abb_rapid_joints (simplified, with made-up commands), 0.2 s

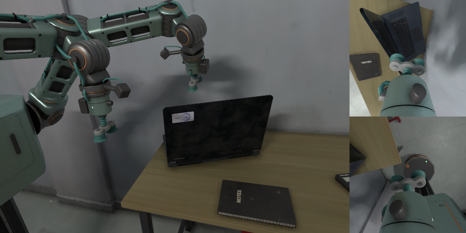R joints 142 -9 69 79 70 -56 -1, 452 75 288, 0 0 -100, 0 -100 0, 40. L joints 136 -11 -45 59 -54 -76 17, 615 377 338, -7 43 -90, 17 89 42, 40. Torso joints 526. Camera 780 -337 525, -30 87 -38, 95 30 -8
T_ROB_R: MoveAbsJ [142.4,-9.2,68.5,79.2,70.1,-56.3,-1.5], v10, fine, tool0;
T_ROB_R: g_MoveTo 40.0;
T_ROB_L: MoveAbsJ [136.0,-10.6,-45.0,59.4,-53.8,-76.0,16.9], v10, fine, tool0;
T_ROB_L: g_MoveTo 40.0;
Set_torso [525.7];

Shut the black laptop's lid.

T_ROB_R: MoveAbsJ [142.4,-9.3,68.5,79.1,70.0,-56.4,-1.5], v10, fine, tool0;
T_ROB_L: MoveAbsJ [128.2,-8.3,-39.7,42.7,-46.3,-85.9,15.4], v400, fine, tool0;
